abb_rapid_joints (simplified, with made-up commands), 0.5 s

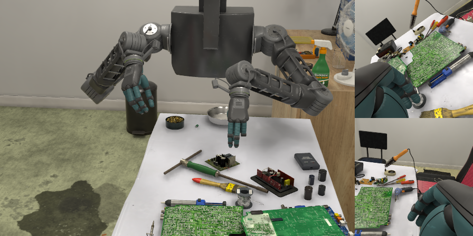R joints 53 35 -28 110 43 -92 65, 603 -172 268, 15 43 -89, 96 -28 3, 39, tips 15 19 124, 23 73 125, 6 74 125, -10 40 66. L joints 55 30 -52 110 30 -94 55, 575 101 150, 6 0 -100, -100 -2 -6, 38, tips 15 -19 125, 24 -73 125, 6 -73 125, -10 -40 66. Torso joints 216. Camera 1985 87 820, -91 -11 -39, -12 99 0
T_ROB_R: MoveAbsJ [52.7,35.4,-28.4,110.2,43.2,-91.8,65.0], v10, fine, tool0;
T_ROB_R: g_MoveTo 39.3;
T_ROB_R: Set_thumb [15.1,19.3,124.5];
T_ROB_R: Set_index [23.4,73.3,125.4];
T_ROB_R: Set_middle [5.9,73.8,125.4];
T_ROB_R: Set_ring [-10.1,40.2,66.0];
T_ROB_L: MoveAbsJ [55.2,30.4,-52.0,109.9,29.6,-94.4,55.2], v10, fine, tool0;
T_ROB_L: g_MoveTo 38.5;
T_ROB_L: Set_thumb [15.2,-19.4,124.5];
T_ROB_L: Set_index [23.8,-72.5,125.4];
T_ROB_L: Set_middle [5.8,-73.2,125.4];
T_ROB_L: Set_ring [-9.8,-40.2,66.2];
Set_torso [215.8];

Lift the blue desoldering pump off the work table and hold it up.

T_ROB_R: MoveAbsJ [45.3,30.8,-23.5,116.8,36.0,-87.4,84.7], v80, fine, tool0;
T_ROB_R: g_MoveTo 35.1;
T_ROB_R: Set_thumb [15.3,21.6,124.7];
T_ROB_R: Set_index [23.4,72.4,125.7];
T_ROB_R: Set_middle [5.9,72.0,125.5];
T_ROB_R: Set_ring [-10.1,40.2,65.7];
T_ROB_L: MoveAbsJ [61.7,13.7,-58.1,82.1,21.5,-81.8,54.1], v300, fine, tool0;
T_ROB_L: g_MoveTo 25.4;
T_ROB_L: Set_thumb [15.2,-26.1,123.4];
T_ROB_L: Set_index [23.3,-69.5,124.9];
T_ROB_L: Set_middle [5.8,-69.2,124.7];
T_ROB_L: Set_ring [-9.8,-40.3,65.7];
